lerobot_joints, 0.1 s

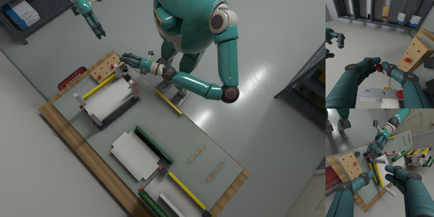R joints 144 69 -119 95 -21 59 138, 469 -90 316, 4 60 -80, 28 76 59, 23, tips 0 -21 145, 12 20 147, -12 20 147. L joints 46 57 -50 126 -153 7 -139, 432 -15 158, 41 -91 -1, -10 -3 -100, 5, tips 0 12 145, 12 -6 145, -12 -14 147. Torso joints 472. Base. Camera 736 526 1092, -25 -23 -94, -70 72 1
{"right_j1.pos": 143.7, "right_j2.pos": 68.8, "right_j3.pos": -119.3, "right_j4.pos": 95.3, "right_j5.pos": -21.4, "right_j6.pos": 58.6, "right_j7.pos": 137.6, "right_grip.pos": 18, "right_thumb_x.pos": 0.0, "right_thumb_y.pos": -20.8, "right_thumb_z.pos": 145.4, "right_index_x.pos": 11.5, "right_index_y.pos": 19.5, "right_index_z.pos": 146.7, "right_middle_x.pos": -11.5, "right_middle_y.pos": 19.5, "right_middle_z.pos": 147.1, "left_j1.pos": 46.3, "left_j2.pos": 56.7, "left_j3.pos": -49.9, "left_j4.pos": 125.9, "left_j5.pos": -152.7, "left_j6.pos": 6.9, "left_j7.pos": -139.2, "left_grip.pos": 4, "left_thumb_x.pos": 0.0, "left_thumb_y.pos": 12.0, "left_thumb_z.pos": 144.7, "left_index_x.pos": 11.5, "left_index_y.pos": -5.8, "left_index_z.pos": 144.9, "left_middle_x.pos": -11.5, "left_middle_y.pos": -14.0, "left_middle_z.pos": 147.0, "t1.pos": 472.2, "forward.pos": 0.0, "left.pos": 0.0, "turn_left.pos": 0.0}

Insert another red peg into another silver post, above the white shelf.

{"right_j1.pos": 143.7, "right_j2.pos": 68.7, "right_j3.pos": -119.3, "right_j4.pos": 95.2, "right_j5.pos": -21.4, "right_j6.pos": 58.7, "right_j7.pos": 137.6, "right_grip.pos": 19, "right_thumb_x.pos": 0.0, "right_thumb_y.pos": -20.6, "right_thumb_z.pos": 145.3, "right_index_x.pos": 11.5, "right_index_y.pos": 19.6, "right_index_z.pos": 146.6, "right_middle_x.pos": -11.5, "right_middle_y.pos": 19.6, "right_middle_z.pos": 147.0, "left_j1.pos": 36.4, "left_j2.pos": 55.3, "left_j3.pos": -42.9, "left_j4.pos": 125.3, "left_j5.pos": -162.5, "left_j6.pos": -2.6, "left_j7.pos": -147.4, "left_grip.pos": 0, "left_thumb_x.pos": 0.0, "left_thumb_y.pos": 10.4, "left_thumb_z.pos": 144.1, "left_index_x.pos": 11.5, "left_index_y.pos": -7.1, "left_index_z.pos": 145.4, "left_middle_x.pos": -11.5, "left_middle_y.pos": -8.0, "left_middle_z.pos": 144.5, "t1.pos": 472.2, "forward.pos": 0.1, "left.pos": 0.0, "turn_left.pos": 0.0}
